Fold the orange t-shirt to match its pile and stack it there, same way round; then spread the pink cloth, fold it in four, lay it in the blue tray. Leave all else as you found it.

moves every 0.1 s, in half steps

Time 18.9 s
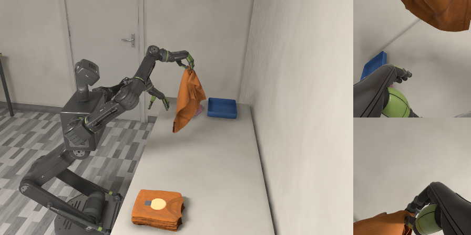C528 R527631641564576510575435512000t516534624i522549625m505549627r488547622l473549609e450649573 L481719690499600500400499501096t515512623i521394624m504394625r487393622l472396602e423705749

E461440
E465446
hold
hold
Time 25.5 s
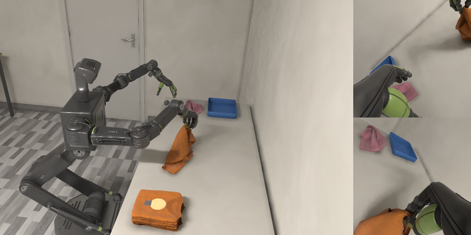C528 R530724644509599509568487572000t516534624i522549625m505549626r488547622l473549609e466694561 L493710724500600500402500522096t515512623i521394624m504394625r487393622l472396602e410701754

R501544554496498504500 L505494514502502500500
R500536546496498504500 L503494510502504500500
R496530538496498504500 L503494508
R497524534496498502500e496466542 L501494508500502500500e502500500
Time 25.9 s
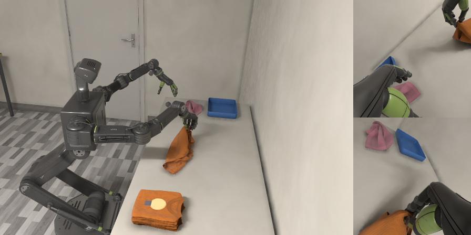C528 R530733654505600505567492574000t516534624i522549625m505549626r488547622l473549609e466697573 L494709727500600500403500524096t515512623i521394624m504394625r487393622l472396602e411701754

R498516522e495450528 L501494508500502500500e502500498
L503494510500502500500e502496500
L502496504e500498500
Le500502500
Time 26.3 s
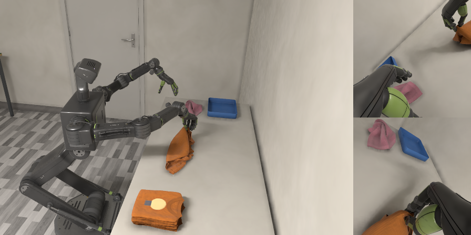C528 R530735657505600504567493574000t516534624i522549625m505549626r488547622l473549609e466691576 L495708729500600500403500525096t515512623i521394624m504394625r487393622l472396602e412700754

hold
hold
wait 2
L496496498
L496494496
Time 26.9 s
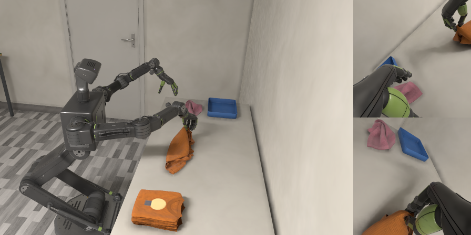C528 R530735657505600504567493574000t516534624i522549625m505549626r488547622l473549609e466691576 L495708729500600500403500525096t515512623i521394624m504394625r487393622l472396602e412701754

hold
hold
hold
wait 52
R497508514498510504500
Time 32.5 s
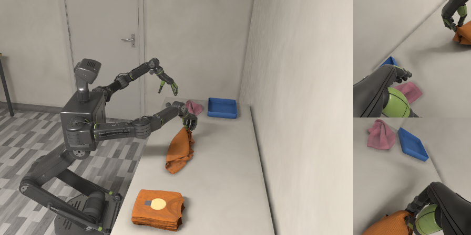C528 R530736657505600504568493573000t516534624i522549625m505549626r488547622l473549609e466691576 L495708729500600500403500525096t515512623i521394624m504394625r487393622l472396602e412701754

R493520528497518506500
R491524535498520504500
R493524533496520504500
R491524535495522506500
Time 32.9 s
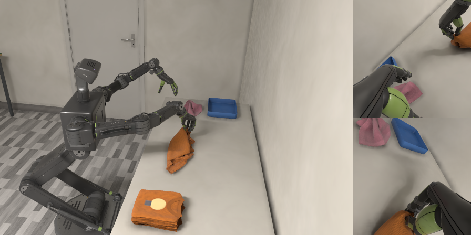C528 R529742665501600501578499562000t516534624i522549625m505549626r488547622l473549609e464691586 L495708729500600500403500525096t515512623i521394624m504394625r487393622l472396602e412701754

R491522531498520504500
R494512518500512502500
hold
hold
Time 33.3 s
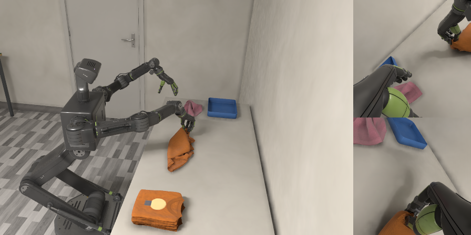C528 R528744669499600500583500556000t516534624i522549625m505549626r488547622l473549609e462693593 L495708729500600500403500525096t515512623i521394624m504394625r487393622l472396602e412701754

R496498498
hold
hold
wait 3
Rt503528489i498487494m500495496r499505501l498505501
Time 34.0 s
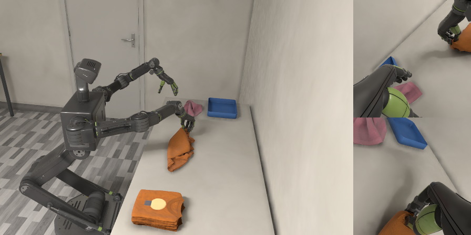C528 R528744669499600500583500556000t516534624i522549625m505549626r488547622l473549609e462693593 L495708729500600500403500525096t515512623i521394624m504394625r487393622l472396602e412701754

Rt500505498i499508501m499513500r498521502l497519502
Rt499484501i499527502m499527500r499531501l499526501
Rt499477501i496532501m499529501r500521499l501525499
Rt499478501i498519499m500518499r502509498
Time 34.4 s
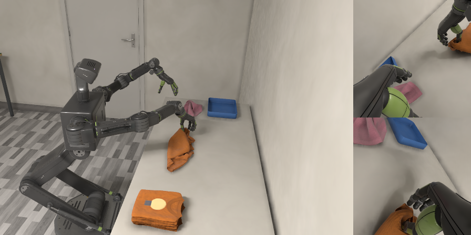C528 R528744669499600500583500556034t515523625i523571627m504573627r486574623l471574611e462693593 L495708729500600500403500525096t515512623i521394624m504394625r487393622l472396602e412701754

Rt500491499i498508498r501505498l502508498
Rl501503499
Rr500504500
hold
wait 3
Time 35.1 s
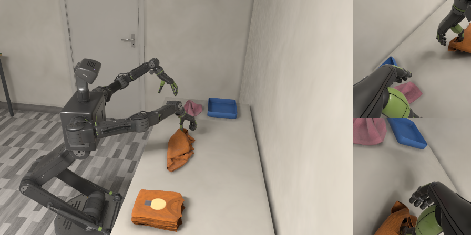C528 R528744669499600500583500556050t515514624i521579625m504580625r487580622l472582609e462693593 L495708729500600500403500525096t515512623i521394624m504394625r487393622l472396602e412701754

R496470496500502500500
R492444495500506500500
R491428493500508498500
R489426491498508498500
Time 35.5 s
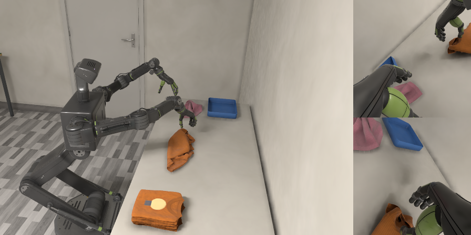C528 R527735668500600500585500553050t515514624i521579625m504580625r487580622l472582609e462687592 L495708729500600500403500525096t515512623i521394624m504394625r487393622l472396602e412701754

R489430487498508500500
R487438485500508500500
R484448480502510500500
R482456474500512500500
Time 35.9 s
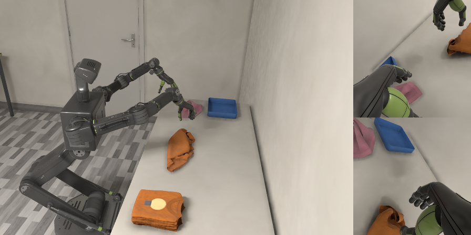C528 R525723666500600500588500548050t515514624i521579625m504580625r487580622l472582609e461679589 L495708729500600500403500525096t515512623i521394624m504394625r487393622l472396602e412701754

R481458464500514500500
R480460456500514500500
R479462448500514500500
R476462439500514500500
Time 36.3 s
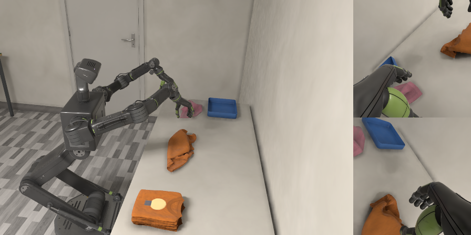C528 R521713657500600500593500538050t515514624i521579625m504580625r487580622l472582609e461671579 L495708729500600500403500525096t515512623i521394624m504394625r487393622l472396602e412701754

R474464429500514500500
R473466421500514502500
R472470415500514502500
R472472409500512500500
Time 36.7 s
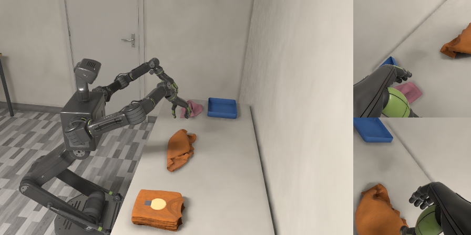C528 R516706640500600500596500527050t515514624i521579625m504580625r487580622l472582609e459665563 L495708729500600500403500525096t515512623i521394624m504394625r487393622l472396602e412701754

R471476403500512500500
R469480401500514502500e473480419
R469484399500512502500
R469486399500512502500
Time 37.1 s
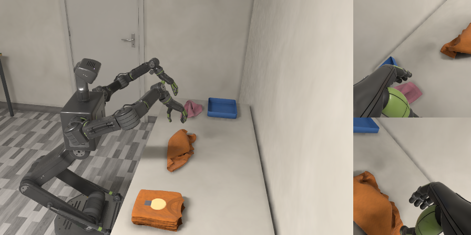C528 R510702618500600500598500518050t515514624i521579625m504580625r487580622l472582609e453661543 L495708729500600500403500525096t515512623i521394624m504394625r487393622l472396602e412700754

R471490401500512500500
R473492405498510500500
R474494409498508502500
R477496422500508502500
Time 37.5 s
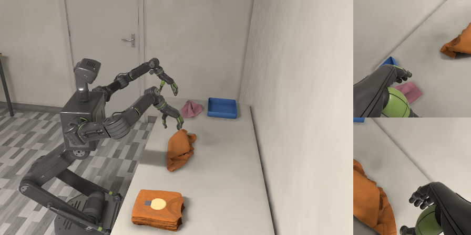C528 R504700598500600500600500510050t515514624i521579625m504580625r487580622l472582609e445662526 L495708729500600500403500525096t515512623i521394624m504394625r487393622l472396602e412700754

R486498453
R494498483
hold
hold
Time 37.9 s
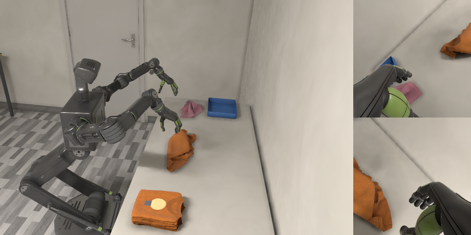C528 R502700592500600500600500508050t515514624i521579625m504580625r487580622l472582609e442664522 L495708729500600500403500525096t515512623i521394624m504394625r487393622l472396602e412700754

hold
R498498500502502500500
R496500504506502503500e498496502
R493504507512504505500e498498500
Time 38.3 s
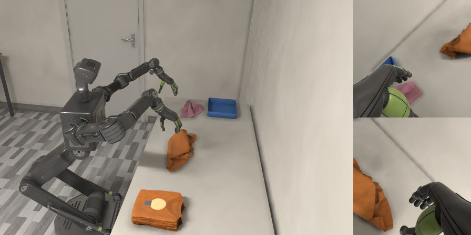C528 R502700592499600501600501507050t515514624i521579625m504580625r487580622l472582609e442663522 L495708729500600500403500525096t515512623i521394624m504394625r487393622l472396602e412701754

R491506513517508510500e500504496
R486510519525512514500e500506496
R484510523531514517500e501510494
R481508526534518521500e501512492
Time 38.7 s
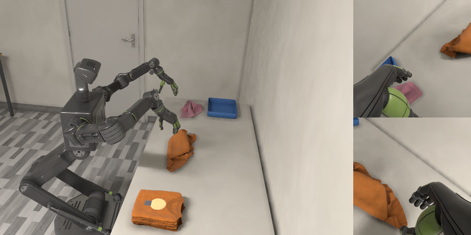C528 R500702596491598516600509501050t515514624i521579625m504580625r487580622l472582609e442664521 L495708729500600500403500525096t515512623i521394624m504394625r487393622l472396602e412701754

R479506532540522526500e501512492
R479502536545526530500e501514492
R478498538549530535500e499516490
R478492540554534541500e499518488
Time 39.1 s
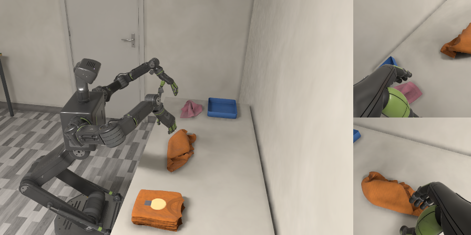C528 R495703606478585548594531489050t515514624i521579625m504580625r487580622l472582609e442667519 L495708729500600500403500525096t515512623i521394624m504394625r487393622l472396602e412701754

R480484538556538547500e499520488
R485476537557542554500e499520488
R491470533560544562500e499522488
R499460528562548568500e497522486
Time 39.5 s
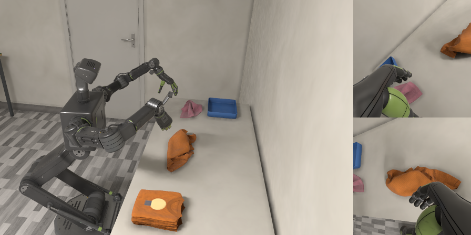C528 R491697617475538589565575486050t515514624i521579625m504580625r487580622l472582609e442672516 L495708729500600500403500525096t515512623i521394624m504394625r487393622l472396602e412700754

R506456521561550576500e496526484
R515452511563552582500e495524486
R526454500564552590500e493522485
R537456489563552596500
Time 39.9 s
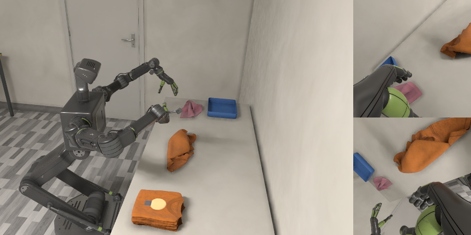C528 R497685621507485599507599514050t515514624i521579625m504580625r487580622l472582609e441677513 L495708729500600500403500525096t515512623i521394624m504394625r487393622l472396602e412701754

R548456480567550603500
R557456475570548607500
R565454474574548605500
R568450480575546597500
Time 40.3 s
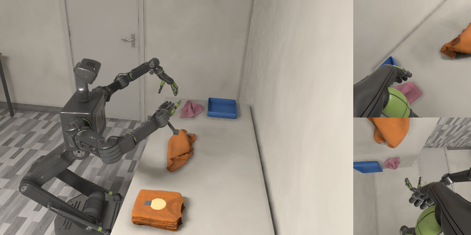C528 R510676616557467575458567561050t515514624i521579625m504580625r487580622l472582609e440682511 L495708729500600500403500525096t515512623i521394624m504394625r487393622l472396602e412701754

R565454488571544583500
R559464493564542570500
R553478495556538566500
R545496492550538565500
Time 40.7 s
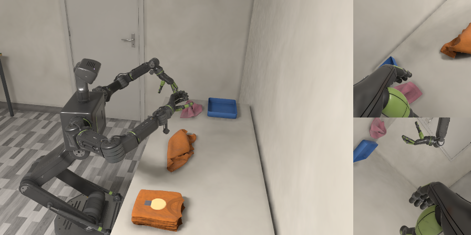C528 R527668612594490532467492594050t515514624i521579625m504580625r487580622l472582609e444682515 L495708729500600500403500525096t515512623i521394624m504394625r487393622l472396602e412701754

R539512490548538565500e520500522
R531528489546538565500e524510524
R525546488542538566500e522508524
R519556486540538566500
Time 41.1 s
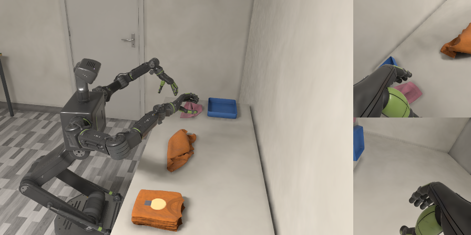C528 R535677609594533507510453587050t515514624i521579625m504580625r487580622l472582609e448682520 L495708729500600500403500525096t515512623i521394624m504394625r487393622l472396602e412701754

R516564483540540564500
R512570481539544560500
R508572481537546558500
R500572482535548554500
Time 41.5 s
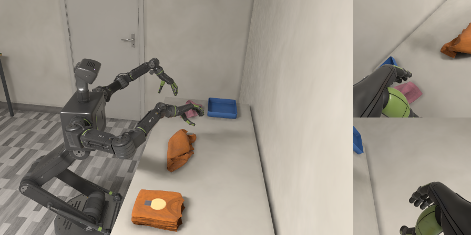C528 R537692605573568497554445564050t515514624i521579625m504580625r487580622l472582609e453685526 L495708729500600500403500525096t515512623i521394624m504394625r487393622l472396602e412701754

R492568483532548549500
R485564485526546545500
R481558484522544540500
R477554488521542536500
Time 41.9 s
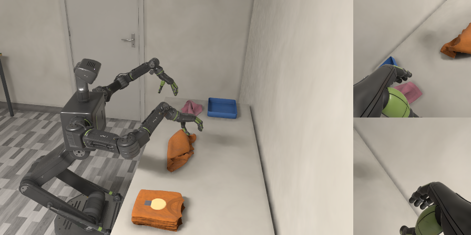C528 R534710602538592495591464523050t515514624i521579625m504580625r487580622l472582609e457689531 L495708729500600500403500525096t515512623i521394624m504394625r487393622l472396602e412701754

R473546489517540534500
R473540489513536529500
R473536491510532525500
R473530491506528523500
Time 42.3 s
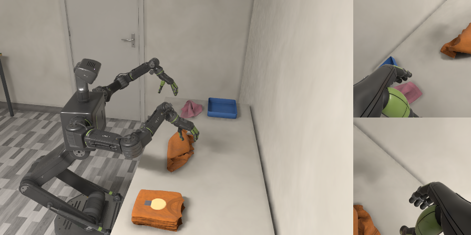C528 R527720600515599498599485493050t515514624i521579625m504580625r487580622l472582609e459691536 L495708729500600500403500525096t515512623i521394624m504394625r487393622l472396602e412701754

R476524494504524518500
R478518496505520514500e508512517
R482514494503518512500
R486508495501512508500
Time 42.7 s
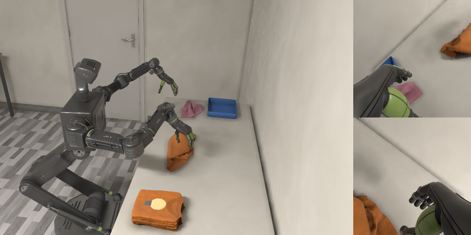C528 R522724599503600500597497476050t515514624i521579625m504580625r487580622l472582609e460693538 L495708729500600500403500525096t515512623i521394624m504394625r487393622l472396602e412700754

R490504497499508506500
hold
R498500498
hold
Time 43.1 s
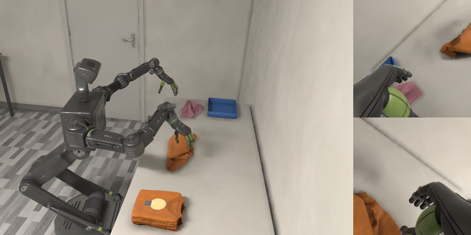C528 R521725599500600499596500473050t515514624i521579625m504580625r487580622l472582609e461693539 L495708729500600500403500525096t515512623i521394624m504394625r487393622l472396602e412700754

R498498498
hold
L507496487500502500500t500497501i500502501m500501500r500502500l500501501
L525498468500504500500t500489503i500506502m500503501
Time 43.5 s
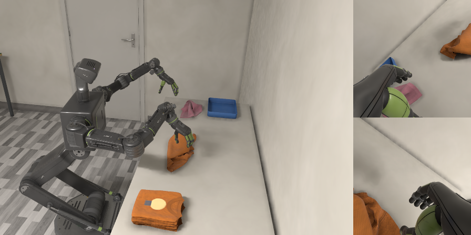C528 R521725599500600499596500473050t515514624i521579625m504580625r487580622l472582609e461693539 L496708727500600500403500526096t515510624i521396625m504394625r488394622l472396603e413701753

L541500452500508500500t500496501i500504501m500505500r500505500l500503502
L548504440500510498500t500494501i500505501m500503500
L552506435500510498500t500487502i500508502m500504500r500506500l500505502
L553508431500510500500t500499500i500498499m500504500
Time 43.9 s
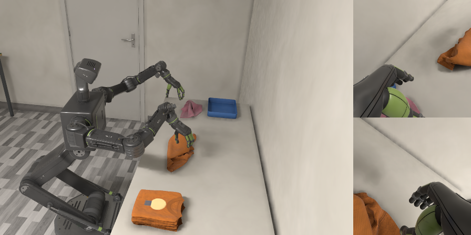C528 R521725599500600499596500473050t515514624i521579625m504580625r487580622l472582609e461693539 L508710714500600500406500533081t515498626i521406628m504399626r488400622l472401605e426703747

L553512427502510500500t500501499i500501498m500504500r500505500l500501501
L551514422500510498500t500504498m500504500r500505500l500503502
L550518418500512498500t500495499i500504498m500504500r500505500l500507503
L548518418500512498500t500497500i500500499m500504500r500505500
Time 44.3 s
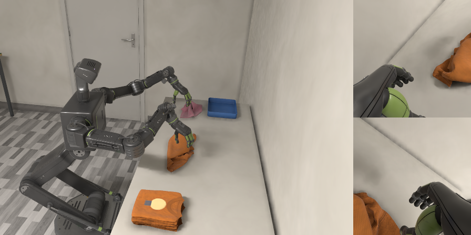C528 R521725599500600499596500473050t515514624i521579625m504580625r487580622l472582609e461693539 L520714697500600500409500541077t515499625i521408626m504405626r488407622l472407608e440705738

L546520416500512498500t500491500i500504500m500511500r500505500l501508502
L544524418500510500500t500496500i500505500r500505500
L540528419500510500500t500490500i500511500m500511500r500505500l500507501
L536532421500510498500i500505500m500501500r500506500l500503500
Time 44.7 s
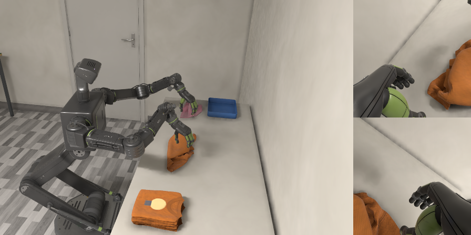C528 R521725599500600499596500473050t515514624i521579625m504580625r487580622l472582609e461693539 L530720680500600500412500548059t515490625i521416626m504417626r488413622l473415609e451707726

L529534424500510498500t500498500i500503500m500504500l500505500
L527534430500510500500t500498500i500505500m500505500r500505500l500505500
L522534436500508500500t500497500r500505500l500505500
L518532441500506498500i500505500m500506500r500505500l500505500
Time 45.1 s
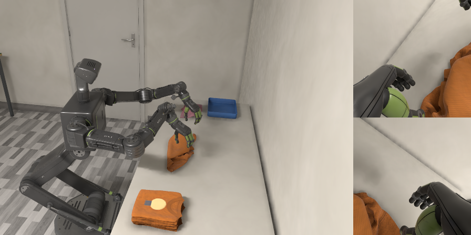C528 R521725599500600499596500473050t515514624i521579625m504580625r487580622l472582609e461693539 L535728665500600500416500554050t515487625i521421626m504421626r488419622l473421609e457710716

L512522457500504498500t500497500i500505500m500505500r500505500l500503500
Lt500496500r500505500
Lt500496500
Lt500494499i500504499m500502499
